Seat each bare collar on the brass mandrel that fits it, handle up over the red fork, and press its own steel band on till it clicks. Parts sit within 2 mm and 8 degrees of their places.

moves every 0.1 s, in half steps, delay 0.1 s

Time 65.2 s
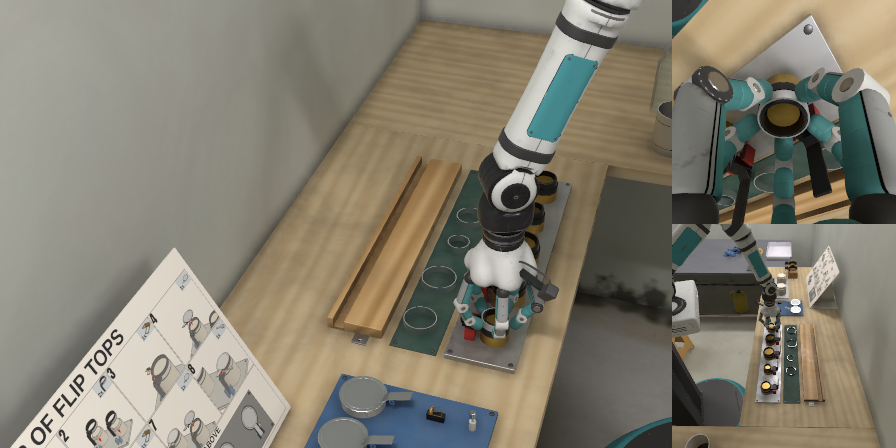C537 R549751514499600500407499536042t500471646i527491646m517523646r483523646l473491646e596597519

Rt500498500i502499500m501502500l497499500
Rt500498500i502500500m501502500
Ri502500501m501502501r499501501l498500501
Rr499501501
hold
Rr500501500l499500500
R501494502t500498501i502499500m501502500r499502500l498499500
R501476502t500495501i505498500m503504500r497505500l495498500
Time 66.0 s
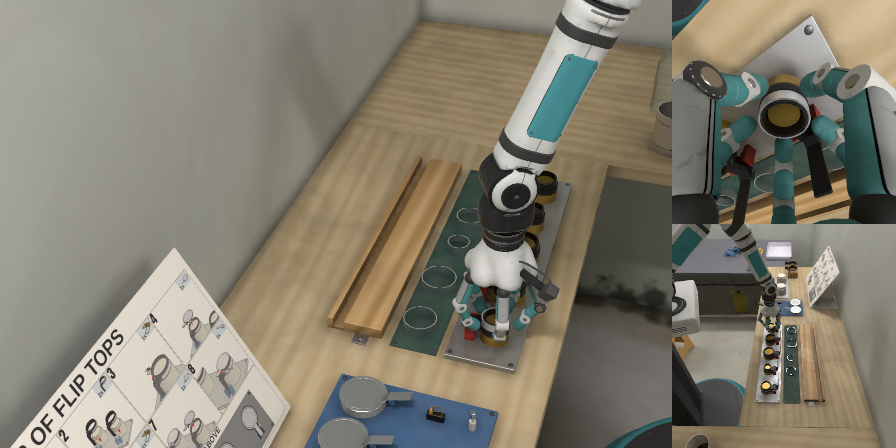C537 R549751514499600500407499536052t500466646i532490647m520528647r480527647l468489647e596597519

R502454504500502500500
R496436505500508500500t500496500
R484432508500514500500
R466450518499524498500m501501500
R448472525499534498500
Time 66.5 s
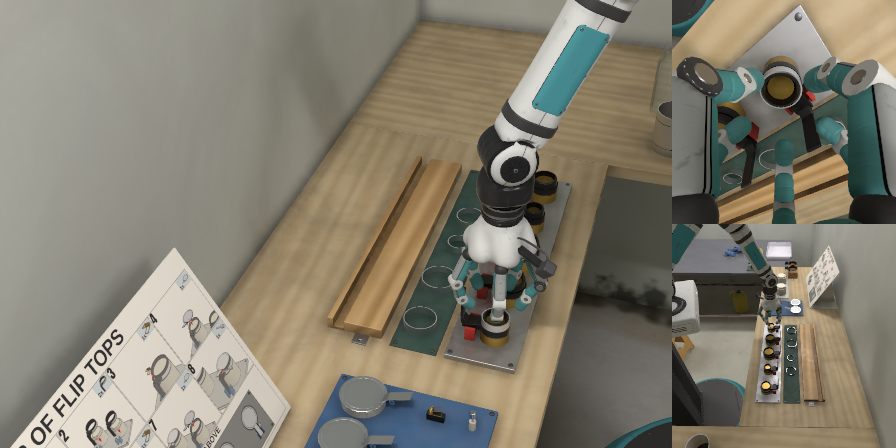C537 R548739514499600500409499541062t500461647i537488647m523531647r477532647l463488647e603590521

R436488529500538500500
R435496530502536499500
R435498530500536500500
R438504528500536500500
R446518526500534500500
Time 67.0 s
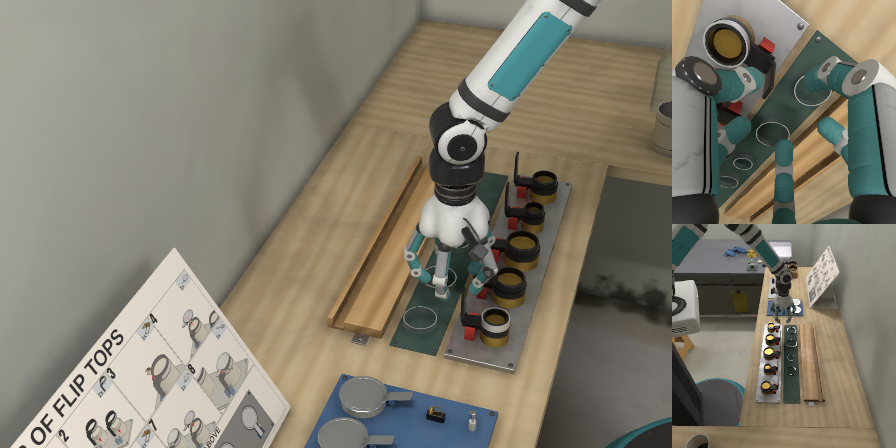C537 R531735521500600500427500568063t500460647i537488647m523532647r477532647l463488647e597595525

R457534521501528502500
R477542512501516502500
R494540506
R501524502
hold
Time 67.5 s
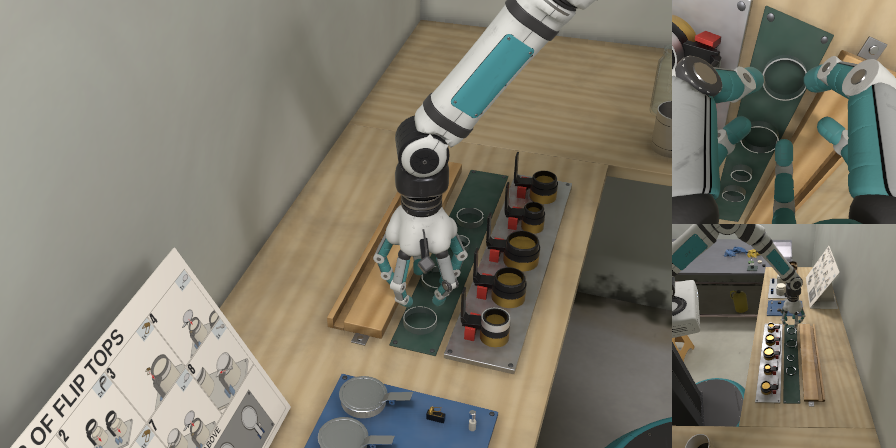C537 R521744526501600500442500582063t500460647i537488647m523532647r477532647l463488647e589605526

R503498501
hold
R503502501
R503518501
R503538501
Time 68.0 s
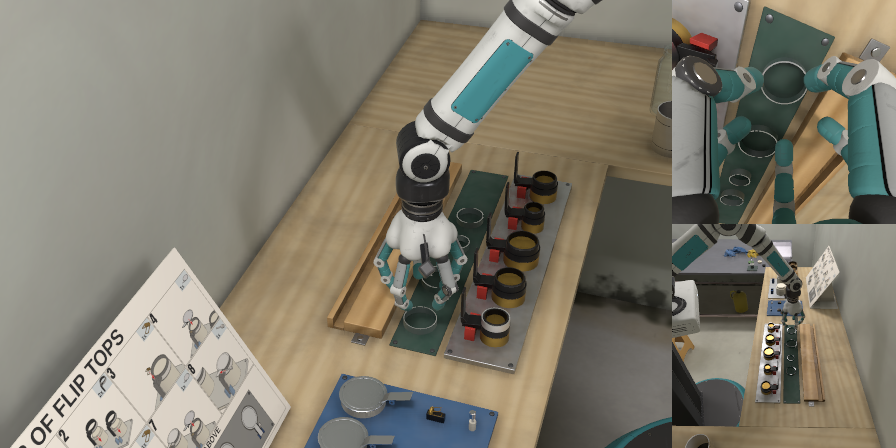C537 R521745525500600500442500581063t500460647i537488647m523532647r477532647l463488647e589606526

R502550499
R502554499
R503546501
R502532504
R502514504
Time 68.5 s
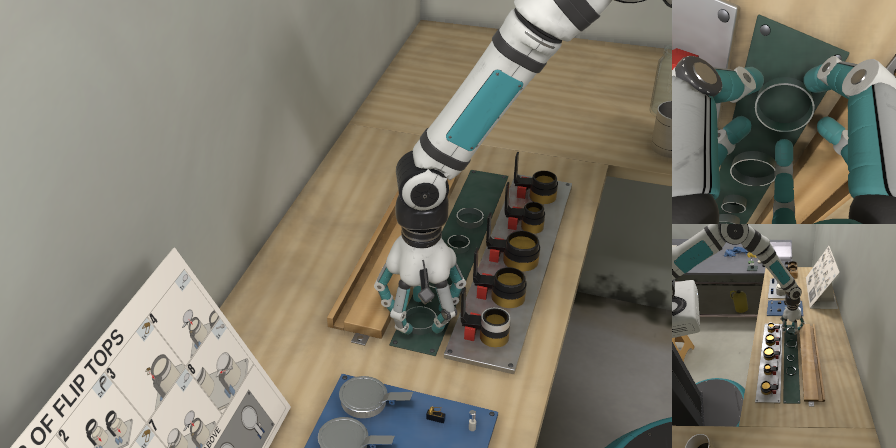C537 R522758525500600500442500581062t500460647i537488647m522531646r477532647l463488647e584614526

Rm503505502
R501506502t500504500i496501500m500501502r502497500l504502500
Rt500505500i495502500m499500502r503496500l505502500
Rt500505500i495502500m499499502l505502500
R504504503t500505500i495502500m499499502r503496500l506502500
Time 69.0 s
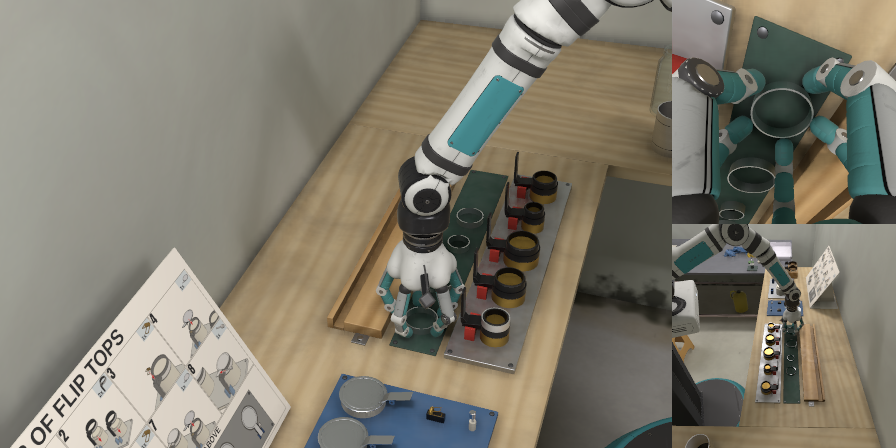C537 R521759525499600501442499581054t500463647i535489647m518525645r478530647l465489647e583615526

Rt500501500i495502500m502503501r503496500l501500499
Ri495502500r503496500
Ri498501500r503496500l500500499
Rt500505499i496501499m498498500r502497499l507502499
Rt500508497i492502496m496494498r504494496l512504496
Rt500511496i487504494m493491496r507490494l516505494
Rm493491496l515505495
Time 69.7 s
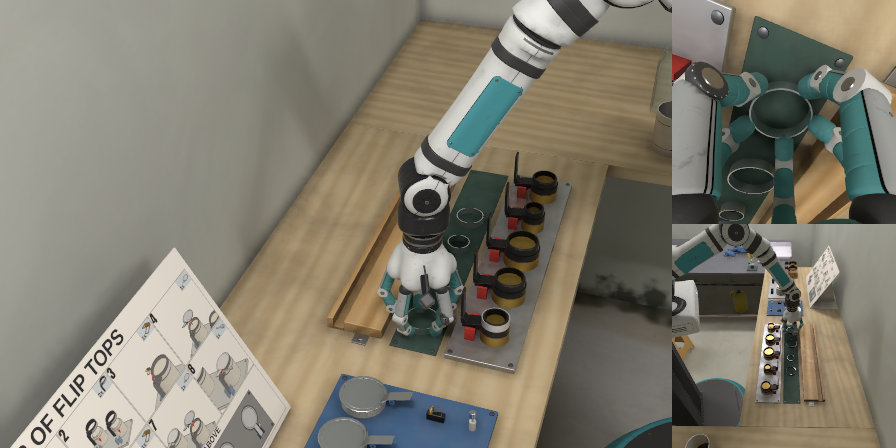C537 R521759525499600501442499581048t500466647i530491647m517524646r482526646l467489647e583615526

Rl514504495
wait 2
R504480503
R504456503
R504426503
R509406504498498501500
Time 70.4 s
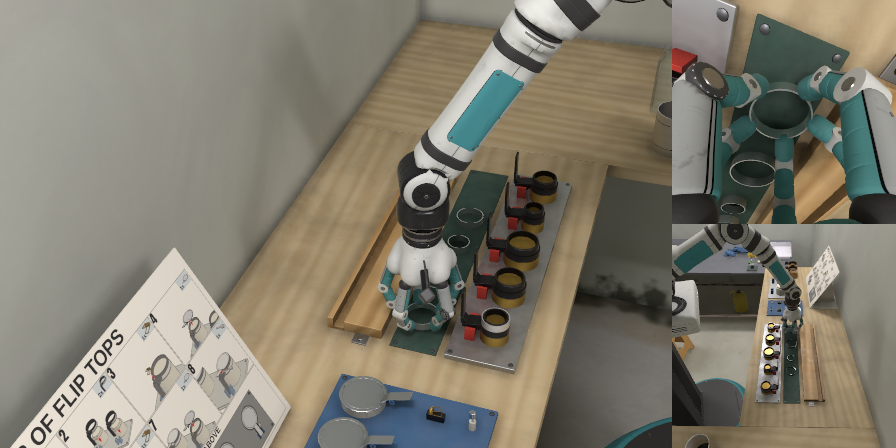C537 R521755525500600500442500581047t500467647i529491646m517524646r482525646l467490647e585612526

R528406510498486501500
R550422517499472498500
R571452523501464497500
R585480527502460499500
R593496530500460500500
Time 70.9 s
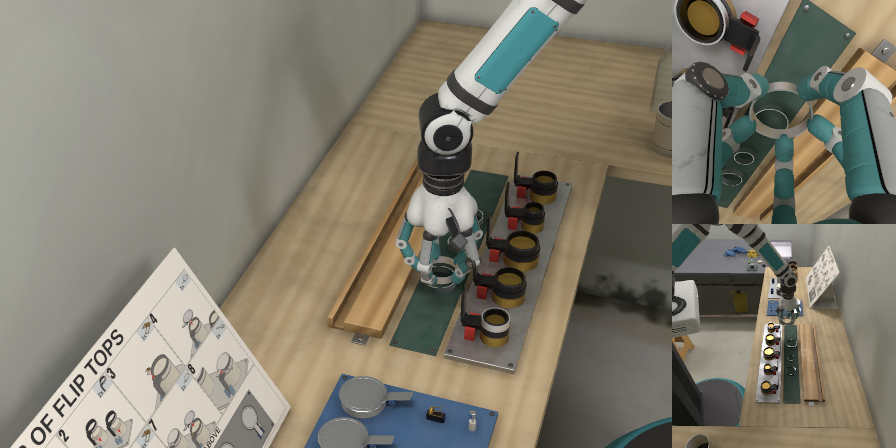C537 R529736528499600500431500573047t500467647i529491646m517524646r482525646l467490647e597594528

R594500532500462500500
R593506530500462500500
R585514527500464500500
R554528517499476498500
R523536508
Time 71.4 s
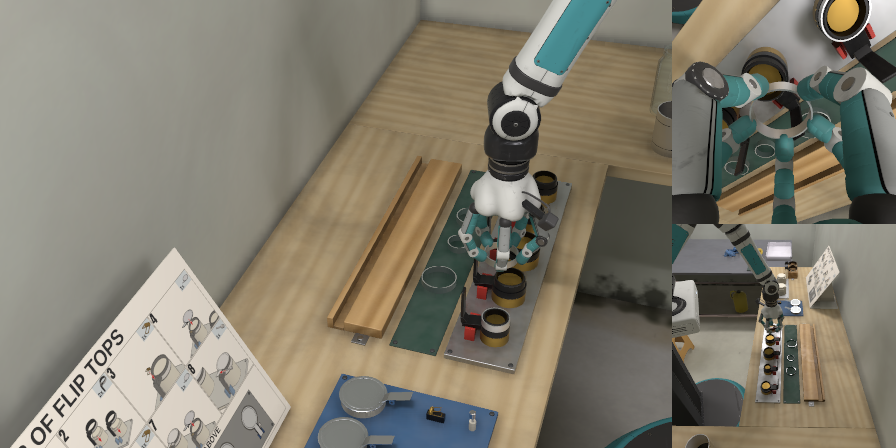C537 R555736536499600500408499540047t500467647i529491646m517524646r482525646l467490647e607586532

R505526502
R501508502502500499500
hold
R503498501
hold
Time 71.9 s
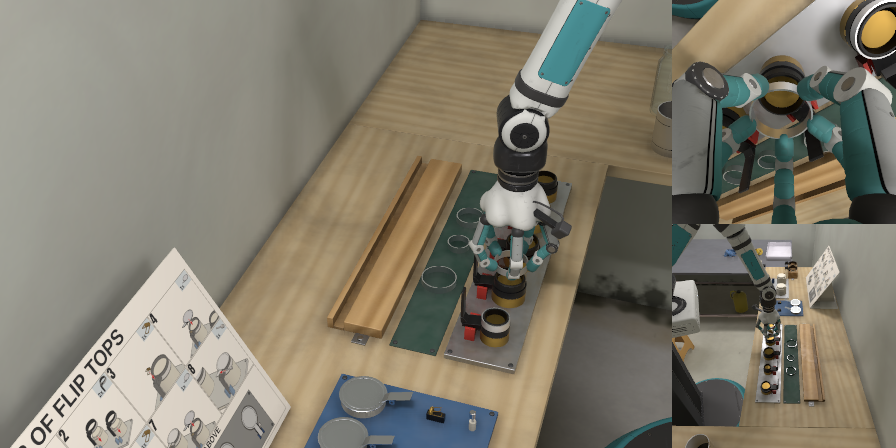C537 R558741537500600500407500536047t500467647i529491646m517524646r482525646l467490647e604588533

hold
R500514500
R500528500499500503500
R501532502r506490496l514503495
R503524501
